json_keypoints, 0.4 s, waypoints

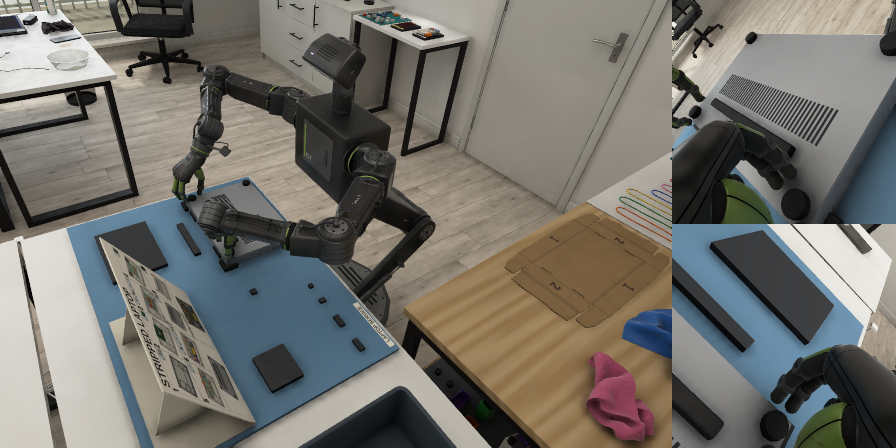R 447 -190 61, -1 0 -100, 98 20 -1, 35, tips 15 22 124, 24 72 125, 6 72 126, -10 41 61, -22 40 55. L 448 103 61, 1 1 -100, 46 89 1, 36, tips 15 -21 124, 24 -72 126, 7 -72 125, -10 -40 62, -22 -40 55. Base. Camera 782 1019 954, -47 -61 -64, -83 56 7
{"right": {"points": [448.0, -189.4, 180.9, 419.5, -195.2, 61.2, 473.7, -184.3, 60.6], "thumb": [15.1, 22.0, 124.3], "index": [24.4, 72.2, 125.4], "middle": [6.0, 72.4, 125.6], "ring": [-10.0, 41.3, 61.0], "little": [-21.5, 40.1, 55.3]}, "left": {"points": [446.9, 101.7, 180.9, 460.8, 127.2, 61.2, 434.9, 77.9, 60.7], "thumb": [15.2, -21.3, 124.4], "index": [23.9, -72.4, 125.9], "middle": [6.6, -71.6, 125.4], "ring": [-10.0, -40.4, 61.5], "little": [-21.8, -40.0, 54.7]}, "base": [0.0, 0.0, 0.000]}

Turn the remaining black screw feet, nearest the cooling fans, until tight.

{"right": {"points": [448.3, -190.4, 181.3, 429.5, -211.0, 61.4, 466.3, -169.8, 61.3], "thumb": [15.1, 21.9, 124.3], "index": [23.5, 71.7, 125.5], "middle": [5.9, 73.1, 125.6], "ring": [-9.9, 40.3, 65.0], "little": [-21.7, 40.2, 57.5]}, "left": {"points": [447.0, 102.8, 180.3, 443.2, 130.7, 60.4, 452.4, 75.6, 60.3], "thumb": [14.9, -21.2, 124.4], "index": [23.3, -72.2, 125.9], "middle": [6.5, -71.9, 125.3], "ring": [-10.1, -40.4, 65.5], "little": [-21.0, -39.2, 59.3]}}
